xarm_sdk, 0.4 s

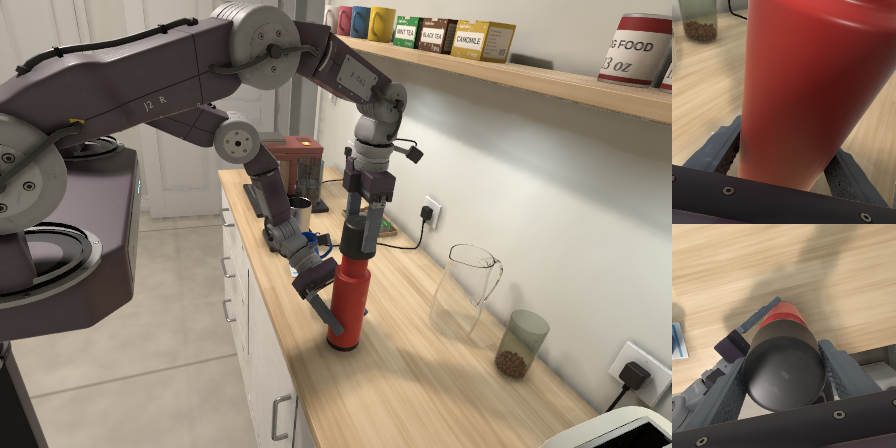R 546 -25 282, 0 0 -100, -1 -100 0, 72. L 550 -34 70, 39 -79 -47, -90 -44 0, 74. Camera 214 -605 647, 38 80 -46, 92 -38 11
right.set_servo_cartesian([546.1, -24.6, 282.1, 179.9, 0.1, -0.7])
right.set_gripper_position(555)
left.set_servo_cartesian([550.2, -34.2, 69.7, 179.9, -61.9, -63.6])
left.set_gripper_position(576)

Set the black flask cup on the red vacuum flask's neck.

right.set_servo_cartesian([545.7, -24.4, 277.6, 179.9, 0.0, -0.7])
right.set_gripper_position(387)
left.set_servo_cartesian([550.1, -34.1, 69.7, 179.8, -61.9, -63.5])
left.set_gripper_position(389)
